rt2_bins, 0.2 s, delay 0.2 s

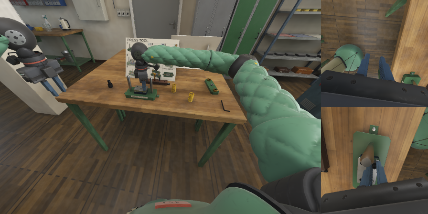R 728 -39 930, 0 0 -100, -100 -1 0, 12. L 623 340 1031, 0 0 -100, 86 -50 0, 26. Camera 143 -15 1308, 71 -16 -69, -21 -98 0

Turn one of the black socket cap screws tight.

0 128 128 128 128 128 127 192 128 128 128 128 128 128 195
